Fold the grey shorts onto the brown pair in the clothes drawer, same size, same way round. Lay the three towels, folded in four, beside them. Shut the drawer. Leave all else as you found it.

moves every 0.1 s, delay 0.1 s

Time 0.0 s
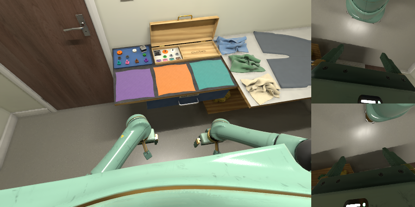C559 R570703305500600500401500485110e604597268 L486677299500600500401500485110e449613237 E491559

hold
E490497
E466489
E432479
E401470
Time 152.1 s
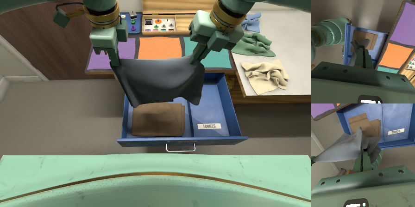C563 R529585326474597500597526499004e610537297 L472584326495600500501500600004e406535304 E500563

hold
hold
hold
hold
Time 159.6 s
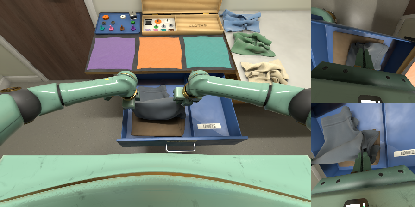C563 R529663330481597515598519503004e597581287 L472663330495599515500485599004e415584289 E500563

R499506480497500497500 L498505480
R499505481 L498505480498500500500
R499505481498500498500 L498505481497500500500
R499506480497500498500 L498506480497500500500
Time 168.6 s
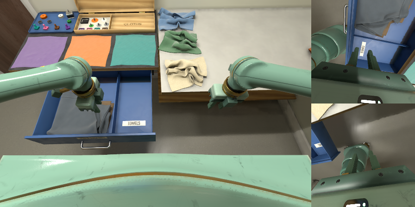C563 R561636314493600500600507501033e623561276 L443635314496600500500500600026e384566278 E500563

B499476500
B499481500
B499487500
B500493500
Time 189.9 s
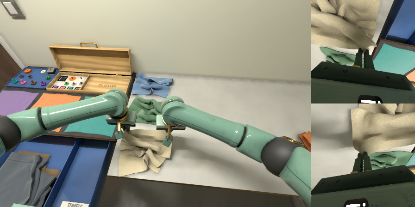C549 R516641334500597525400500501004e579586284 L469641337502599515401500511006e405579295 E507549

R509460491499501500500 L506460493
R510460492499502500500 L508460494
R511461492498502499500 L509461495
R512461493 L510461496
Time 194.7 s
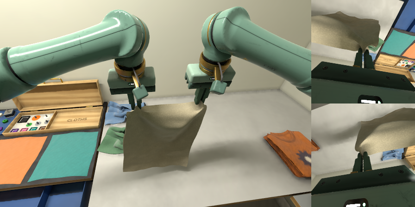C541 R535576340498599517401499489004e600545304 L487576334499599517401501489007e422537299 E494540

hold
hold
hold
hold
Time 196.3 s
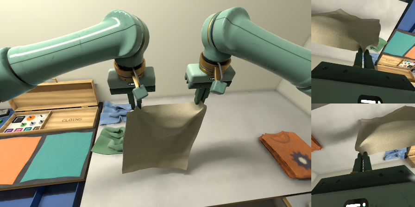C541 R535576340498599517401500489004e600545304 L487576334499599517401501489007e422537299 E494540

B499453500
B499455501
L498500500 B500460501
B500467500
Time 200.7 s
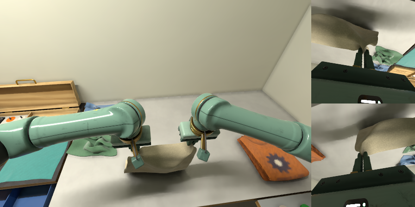C541 R533619326496597526401498490004e604576292 L484619321499597526400501490007e414568292 E494540

R505518478 L498518477
R505518479 L498518478
R504511486 L498512486
R504504495 L497505494
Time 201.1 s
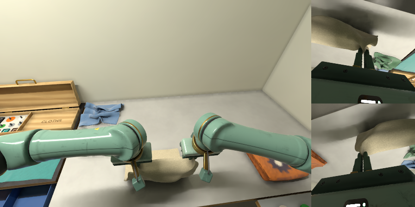C541 R534625319496597526401498489004e606580288 L484624314499597526400501490007e414572290 E494540

L497502498500500501500
hold
R503500500
hold
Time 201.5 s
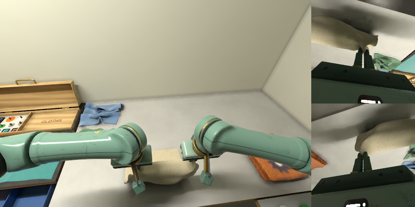C541 R534625319496597525401498490004e606580288 L484625313499597526401502490007e413573290 E494540

E499507
E499523
E500536
E500534
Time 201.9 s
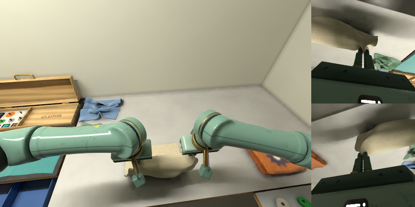C545 R534623319496597525401498489004e606578289 L484623314499597526401502490007e413571290 E494544

hold
hold
hold
hold
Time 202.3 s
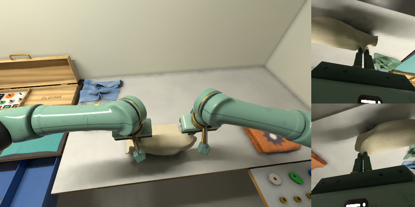C549 R534622320496597525401498489004e606577290 L484621315499597526401502490007e413570291 E494549

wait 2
R502501502 L496502502
R500507510499500498500 L494508510499500502500
R497514519498500498500 L492514519498500501500
R495517524498500499500 L491518523497500501500
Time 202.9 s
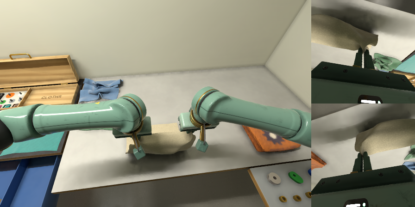C549 R532625324496597523401499489004e603578291 L483624319499597524401501490007e413571291 E494549

R495518524498501499500 L491519523497500501500
R495518522498501499500 L492519521498500501500
R495519521498500499500 L493520520498500501500
R495520521498500499500 L493521521497500500500
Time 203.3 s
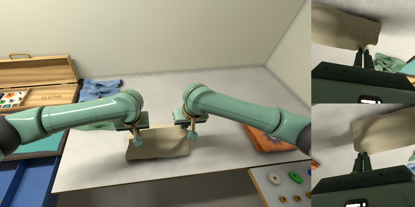C549 R529634335497598519401499490004e597581293 L481633330498598519401500490007e415575289 E494549

R495520521498500499500 L493521521497500500500
R495521520498500499500 L492522519498500501500
R495522519498500499500 L493523519498500501500
R495522518498500499500 L493524518498500500500
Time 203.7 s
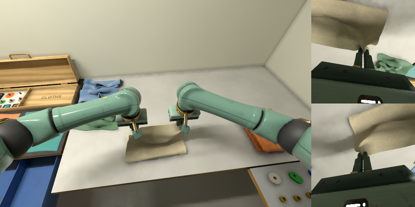C549 R527642342498599515401499489004e589584295 L479642337498599515401500489007e420578289 E494549

R495523518498500499500 L493524518498500500500
R495523518498500500500 L493525517498501500500
R495524517498500500500 L494526516498501500500
R495525516498500499500 L494527516498500500500
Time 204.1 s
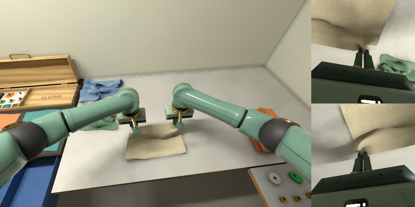C549 R524653350498599510401499489004e579587297 L476652345499599511401500490006e427581289 E494549

R496524515498500499500 L494525514498500500500
R498515509 L495516508
R500505503 L497506502500500501500
hold
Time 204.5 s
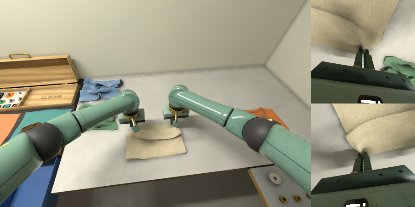C549 R523659354498600508401499489004e572587298 L475659349499600508401500490006e433582290 E494549

hold
hold
R501486495 L499487495
R501471490 L499472490
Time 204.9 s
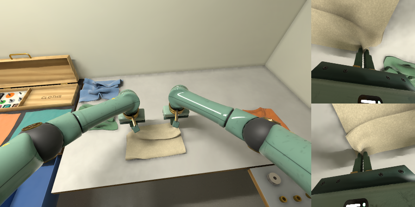C549 R523655353498600509401499489004e574587298 L475655348499600509401500490006e432582289 E494549

R502467486 L500467487
R502469485 L500470485
R503471484 L501472484
R503473482 L501473482
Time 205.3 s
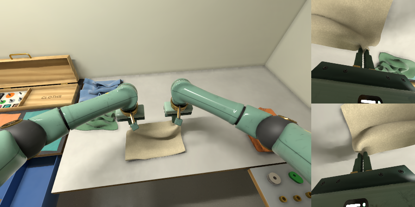C549 R524644347498600509401499489004e582584298 L476643342499600509401500490006e423578290 E494549

R503475480 L501475480
R503477479 L501477479
R503479477 L502479477
R504481475 L502481475
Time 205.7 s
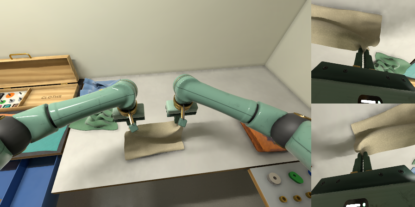C549 R525634338498600509401499489004e589581297 L477633334499600510401500490006e416574290 E494549

R504483474 L502484473
R504484472 L502485472
R504486470 L503487471
R505489469 L503489469
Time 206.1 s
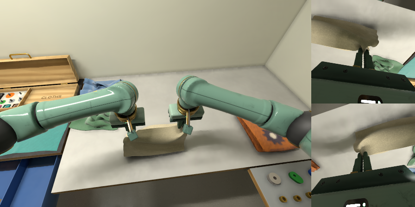C549 R527627327498600509401499489004e595578296 L479627322499600509401500490006e412571290 E494549

R506491467 L504490467
R505493468 L503493468
R503496480e505500497 L502496479
L500499492
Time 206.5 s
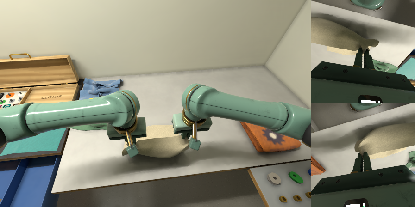C549 R529624315498600509401499489004e600576295 L480623310499600509401500490007e410569290 E494549

R500500499
hold
hold
hold
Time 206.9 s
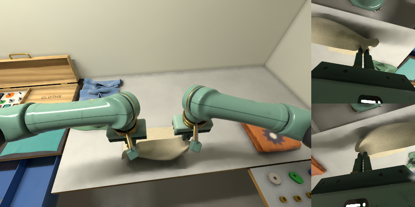C549 R529624315499600508401499489004e600577295 L480623310499600509401500490007e410569290 E494549

hold
hold
hold
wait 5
R500507497 L498507497
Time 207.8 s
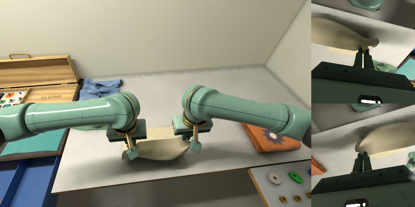C549 R529624315498600508401499489004e600577295 L480623310499600509401500490007e410569290 E494549

R499514495 L497514494
R498517494 L497518493
R498517495 L497517495
R497514504 L496514505
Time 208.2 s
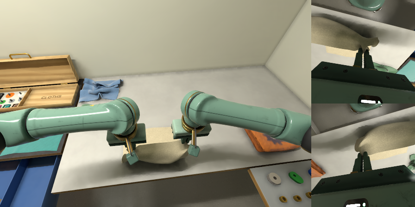C549 R528629313499600508401499489004e599581292 L480629308499600509401500490006e409573288 E494549

R496510515 L495511515
R496509520 L494510520
R496509521 L494510520
R496510520 L495510519
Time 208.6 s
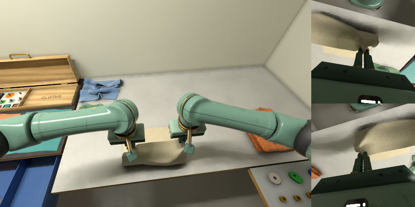C549 R526634319499600508401500489004e596582293 L478634314499600508401500490007e410575287 E494549

R497510520 L495511519
R497511520 L495512519
R497512520 L496513519
R497514519 L496514518
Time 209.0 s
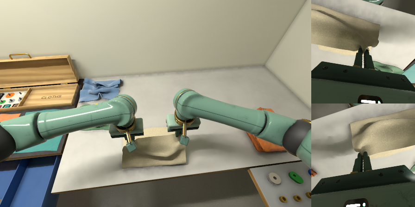C549 R524639328499600508401499489004e591584294 L476638322499600508401500490007e412577287 E494549

R497514519 L495515517
R497514518 L496516517
R498515518 L496516517
R498516518 L496517516
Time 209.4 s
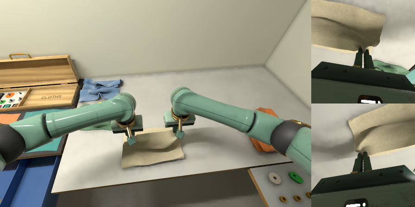C549 R523645336499600508401499489004e586586295 L475645330499600508401500490006e416579287 E494549

R498517518 L496518516
R498518517 L496519516
R498519517 L497520515
R499520517 L497521514
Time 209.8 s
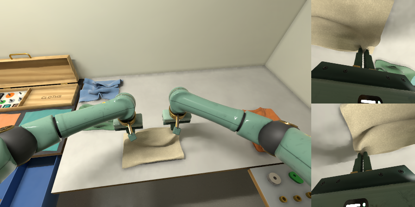C549 R522653343499600508401499489004e579588296 L474653337499600508401500490007e421582287 E494549

R499519515 L497520513
R499511509 L498512508
R500503503
hold
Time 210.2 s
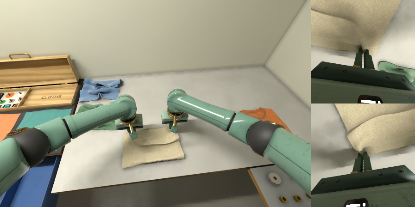C549 R521659348499600508401499489004e575589296 L473659342499600508401500490006e426584287 E494549

hold
hold
hold
R500502502 L498503501
R499504505 L497505503
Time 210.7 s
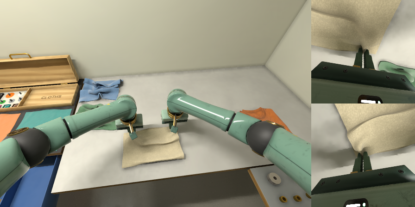C549 R521660349498600508401499489004e574589296 L473659342499600509401500490006e426584287 E494549

R499504507 L497505504
R499504506500501500514 L497504503500500500510
R500502504501501500512 L498503501
R499500501
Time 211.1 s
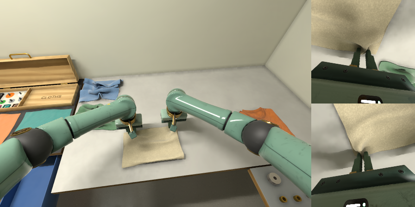C549 R521661351499600509401499490016e572589297 L472661343499600509401500490017e427584287 E494549

hold
R499500499500500500517 L500500500500500500516
hold
R500499500
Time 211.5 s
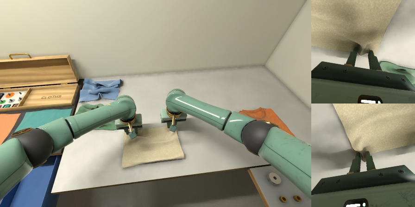C549 R521661351499600509401500490033e572589297 L472661344499600509401500490033e427584287 E494549

hold
hold
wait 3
R500489501 L500489501
R500479503 L500478503
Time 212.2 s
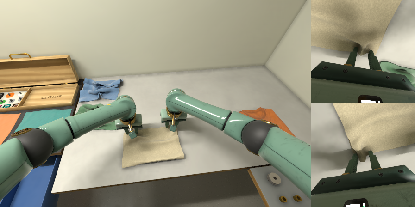C549 R520658352498600509401499490033e572588297 L472658344499600509401500490033e427584287 E494549

R500474504 L499474503
R500475503 L499475503
R499475503 L500475504
R499476503 L499476504
